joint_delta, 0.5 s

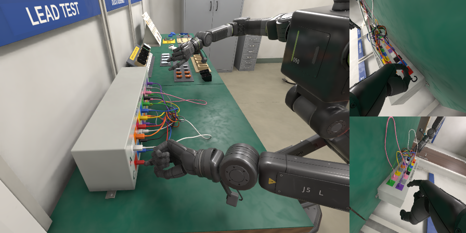R joints 72 75 -75 113 83 -11 -80, 568 -261 150, 94 -1 -34, 1 100 0, 39, tips 15 21 124, 29 110 121, 6 40 64, -10 37 59, -22 37 55. L joints 59 65 -67 95 60 -9 -78, 636 330 65, 95 20 -24, -15 96 23, 0, tips 33 -78 95, 28 -108 122, 5 -40 64, -10 -38 58, -22 -38 54. Torso joints 222. Base. Camera 572 623 431, -2 -83 -56, -100 4 -2

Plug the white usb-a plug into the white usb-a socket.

Rt500500500i500500500m500500500r500500500l501500500 L462509545520456489534500t500500500i499498499m500500500r500500500l500500500 B500500500
